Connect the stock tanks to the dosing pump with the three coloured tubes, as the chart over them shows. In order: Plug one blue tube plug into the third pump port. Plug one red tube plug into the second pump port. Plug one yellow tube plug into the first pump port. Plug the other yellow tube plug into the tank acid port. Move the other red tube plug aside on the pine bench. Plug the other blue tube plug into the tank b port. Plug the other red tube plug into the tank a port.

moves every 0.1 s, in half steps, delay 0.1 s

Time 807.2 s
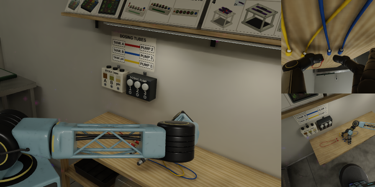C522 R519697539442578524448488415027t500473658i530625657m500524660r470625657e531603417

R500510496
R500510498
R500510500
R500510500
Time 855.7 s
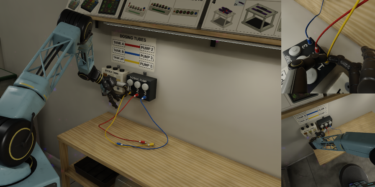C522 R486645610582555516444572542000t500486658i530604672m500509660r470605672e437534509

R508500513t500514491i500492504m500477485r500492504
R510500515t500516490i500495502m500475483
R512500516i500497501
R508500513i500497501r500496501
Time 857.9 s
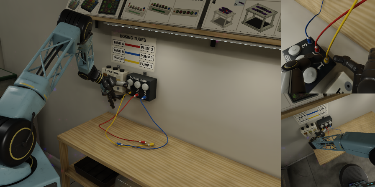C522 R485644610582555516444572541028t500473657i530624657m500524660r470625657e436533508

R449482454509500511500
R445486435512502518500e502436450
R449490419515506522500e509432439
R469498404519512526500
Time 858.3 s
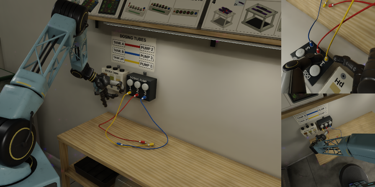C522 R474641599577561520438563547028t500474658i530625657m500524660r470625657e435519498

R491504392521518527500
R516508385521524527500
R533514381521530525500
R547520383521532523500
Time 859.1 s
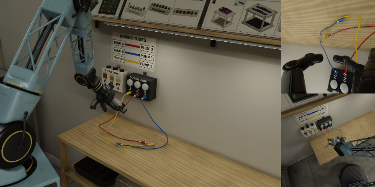C522 R486649552560577521449516585027t500474658i530625657m500524660r470625657e446500470

R586558436528530516500e560518483
R580572459525526511500e572538505
R567582480521522509500
R546590504514514504500
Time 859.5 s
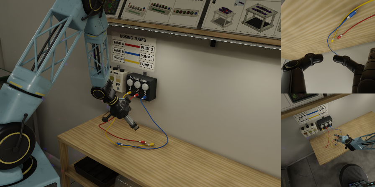C522 R504662541557579524468494594027t500474658i530625657m500524660r470625657e461508471

R530588520508508501500
R514582530504504500500
R506572533
R503556527
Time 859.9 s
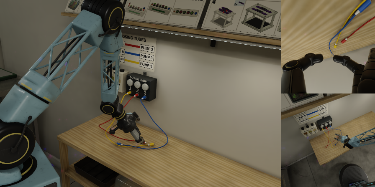C522 R510681545557579525474488596027t500474658i530625657m500524660r470625657e472523481

R502538518
R501518510502498500500
hold
hold
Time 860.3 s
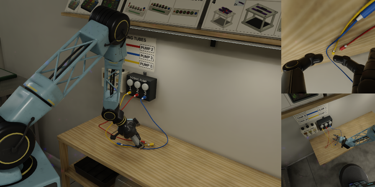C522 R510688548557578526474488596027t500474658i530625657m500524660r470625657e474528483

hold
hold
R513504512t500503500m500497500
R525510523t500501499m500498499
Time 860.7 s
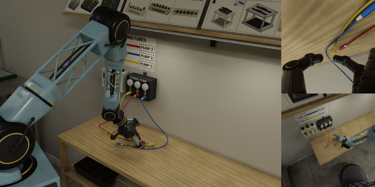C522 R512689550557578526473488596025t500475658i530625657m500523660r470625657e475529484

R532516532t500506497i500496503m500490496r500497503
R536514535t500502500i500500499m500498500r500499500
R536514535t500501500i500500499m500497500
R534514532t500506498i500496503m500491497r500498502
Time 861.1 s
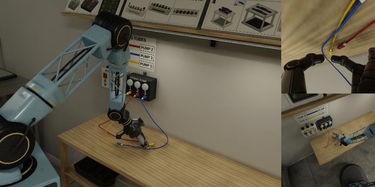C522 R519692556557578526473488596018t500477657i530623658m500519659r470623658e477534487

R527512525t500501501i500502499m500501502r500502498
R518508518t500502499i500501500m500497499r500499501
R509502511t500498502i500503498m500506503r500501499
Rt500499501i500501499r500505496
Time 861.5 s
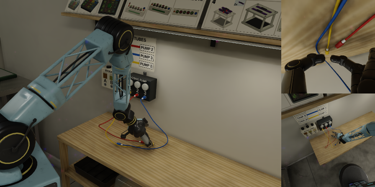C522 R523694561557578526473488596015t500479657i530624657m500517659r470620661e478537489

Rr500505496
hold
hold
R500502500500500498500
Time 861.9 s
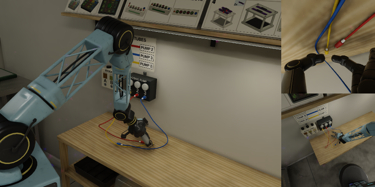C522 R523694561557578526473488596018t500479658i530625657m500520660r470624658e478537489

R500506498
R500510498r500502498
R500510498
R500510500
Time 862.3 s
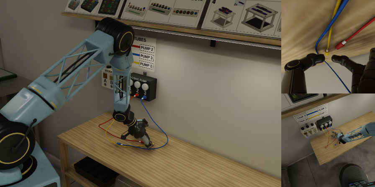C522 R523696561557578526473488596018t500479658i530625657m500520660r470623659e478539489

R500510500
R502510500
R502510500
R500510498
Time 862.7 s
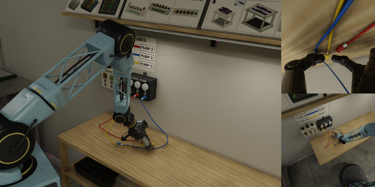C522 R524698561557578526473488596018t500478658i530625657m500520660r470623659e479541490

R498510498
R498510500
R500510500
R500510500
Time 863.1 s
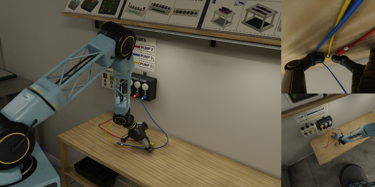C522 R523700561557578526473488596018t500478658i530625657m500520660r470623659e480543491

R500498500
hold
Rt500499501
hold
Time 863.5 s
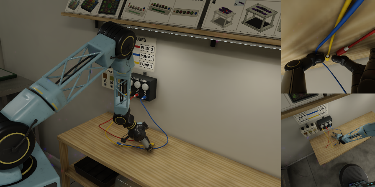C522 R523699561557578526473488596018t500478658i530625657m500520660r470623659e480542491

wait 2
Rt500502500m500498500r500502498
R500502500t500505500m500495500
hold
Rt500505500m500495500
Rt500504500m500495500
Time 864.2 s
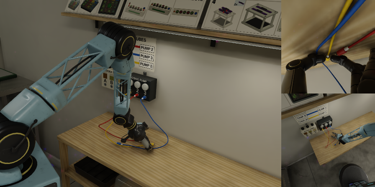C522 R523700560557578526473488596010t500482658i530625657m500515660r470622659e480542491

Rt500504500m500495500
Rt500499500m500499500
Rt500505496i500497503m500490494r500501499
R500502500t500511493i500493506m500481488r500497502
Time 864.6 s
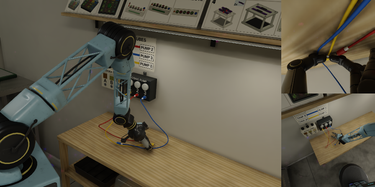C522 R523700561557578526473488596007t500483658i530625657m500513661r470622660e480542491

Rt500516490m500475483r500494505
Ri500492506m500475484r500492506
Ri500492506r500494504
Ri500492506r500496503
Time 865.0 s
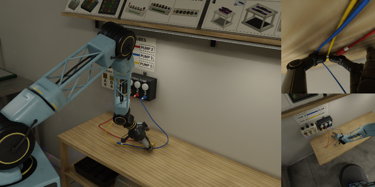C522 R523700561557578526473488596007t500483659i530618663m500513660r470610669e480542491

Rt500517490i500492506r500499501
R500504498
Rt500517489i500492505
hold
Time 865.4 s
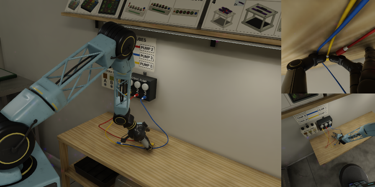C522 R523699561557578527473487595007t500483659i530615665m500513660r470609670e480542490

hold
Ri500492505m500475484r500499500
hold
hold
Rt500518489i500492505m500475483r500495503
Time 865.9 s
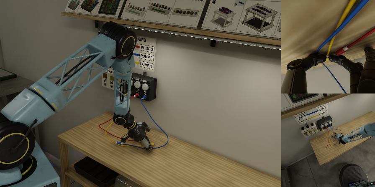C522 R523699561557578527473486595007t500483659i530614665m500512661r470607670e480542490

Rr500493504
R500506498
R502502498
R502488496i500492505r500497501
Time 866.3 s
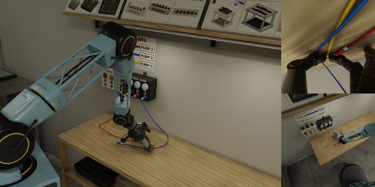C522 R523699561557578527473486595006t500483660i530613666m500512661r470601674e480542490

R505470493
R515456480i500492505m500474483r500497501
R524452467i500492505r500496501
R532460452i500492504
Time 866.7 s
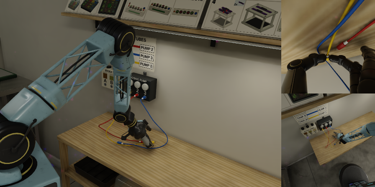C522 R526691556557578526473488596006t500483660i530603672m500512661r470597675e479535485

R535466444t500518488i500492504r500498501
R535472444
R532476452
R524482465
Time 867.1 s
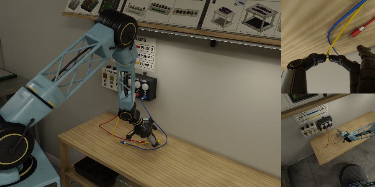C522 R533685546557578526473488596006t500483660i530596676m500512661r470595676e482528476

R517488474
R508494487
hold
hold
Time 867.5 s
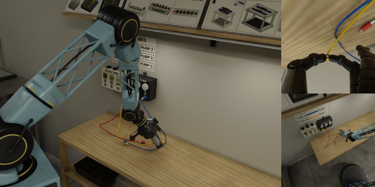C522 R536683542557578526473488596006t500483660i530595676m500512661r470595676e482526473

hold
hold
R502472500
R502440500
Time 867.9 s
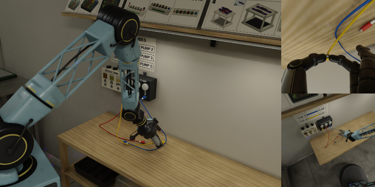C522 R536683542557578526473488596006t500483660i530595676m500512661r470595676e481525473

R500406498
R500386498
R496374502
R489372505498500500500
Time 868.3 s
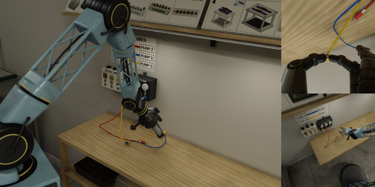C522 R536658542557578526473488595006t500483660i530595676m500512661r470595676e468508465

R478378511494498499500
R461388519488494497500
R434410530481488494500
R406436543475484491500
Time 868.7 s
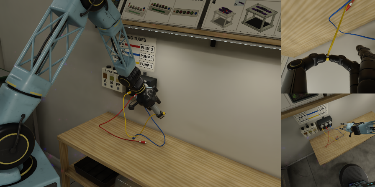C522 R529636545558578524469494595006t500483660i530595676m500512661r470595676e452496458

R389470553471480488500
R382498558469478488500
R381514564469478486500
R385520571470478484500
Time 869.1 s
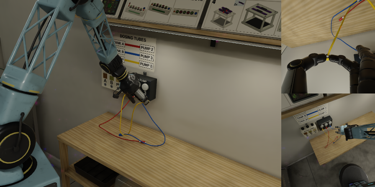C522 R506631556562577517456516588006t500483660i530595676m500512661r470595676e443496466

R392526575472478482500e476542582
R397528582472478480500e475550588
R405532587474478481500e468560595
R410534594476478479500e462568596
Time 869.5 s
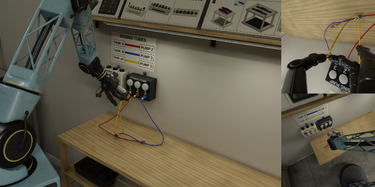C522 R483636572569571512446540574006t500483660i530595676m500512661r470595676e437507484

R420534597476478479500e458576596
R427534600479478477500e454582593
R443532604481480477500
R461528606481482477500
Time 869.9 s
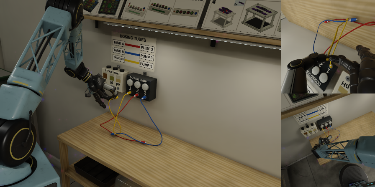C522 R466643594578562512444561556006t500483660i530595676m500512661r470595676e428525504

R486518599484486480500
R507510588488490482500
R522502565492494487500
R525498543495496491500
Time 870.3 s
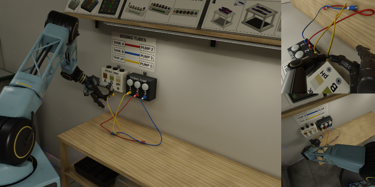C522 R464647615585551511450575542006t500483660i530595676m500512661r470595676e422542517

R519496523499498494500
R509496507
hold
hold
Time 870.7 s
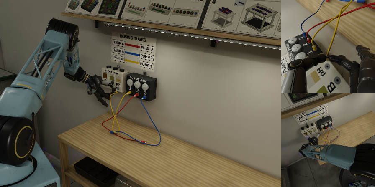C522 R466646619586549511451577541006t500483660i530595676m500512661r470595676e421544518

hold
hold
hold
hold
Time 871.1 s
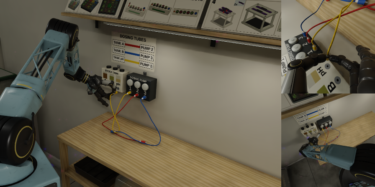C522 R466646618586549511451577542006t500483660i530595676m500512661r470595676e421544518

hold
R499492508
R498486520500500502500
R497484524
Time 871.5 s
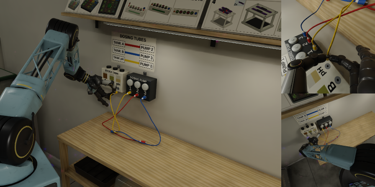C522 R466645620586549511451577542006t500483660i530595676m500512661r470595676e421545518

R499488522
R502492518
R504496517500500500500e509516507
R506498513e509512505
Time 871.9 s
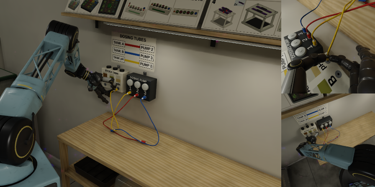C522 R466643624586550511451576541006t500483660i530595676m500512661r470595676e421548520

R509500507
R507498505500500500500
R509500505
R509500507
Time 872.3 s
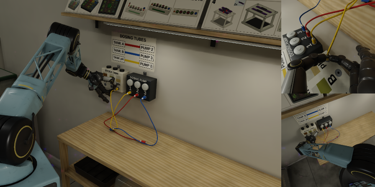C522 R467643626586550510450576541006t500483660i530595676m500512661r470595676e422549520

R509500507
R511500509
R513500510
R515500512
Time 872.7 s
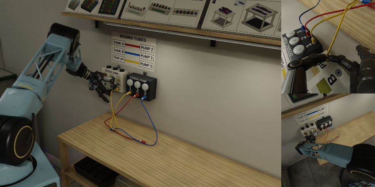C522 R467643627586550510450576541006t500483660i530595676m500512661r470595676e422550521

R513500510
hold
hold
R509500505
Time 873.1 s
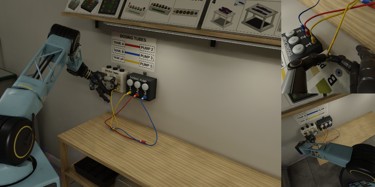C522 R468643627586550510451576541006t500483660i530595676m500513661r470595676e422550521

R506500501
hold
hold
hold
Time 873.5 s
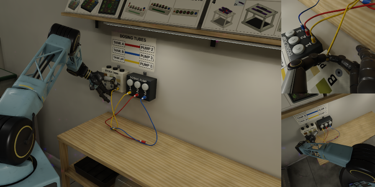C522 R468643627586550510450576541006t500483660i530595676m500513661r470595676e422550521

hold
R506500499t500509494m500486492
R504500498t500501500m500499500
R504500497t500499500m500501500
Rt500499500
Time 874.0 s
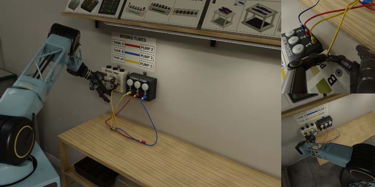C522 R468643627586550511450576541007t500483660i530595676m500513661r470595676e422550521

Rt500498500m500501500
R500500498t500498500m500501500
Rt500494500i500502499m500506500r500502499
R498498498t500493499i500515492m500510499r500515492
R487492494t500495499i500520489m500508499r500517491
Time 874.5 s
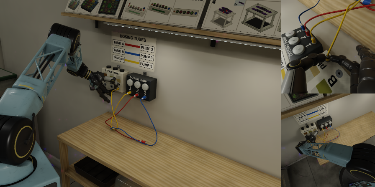C522 R468643627586550510451576542017t500478659i530598675m500518661r470598675e422549521

R469486486502500502500i500520488m500504499r500520488
R452482468505500507500t500500499i500515489r500516489
R442484451510502513500i500510492m500499500r500512491
R435486438516506520500i500507494r500507493e503428458
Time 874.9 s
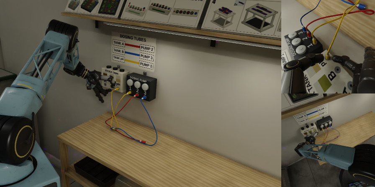C522 R460640622584553512448573544023t500476658i530619662m500522660r470619662e420540516

R435492436519514523500r500504496e509436459
R448502449521526523500i500502498
R461510469521538523500
R473518487522546521500
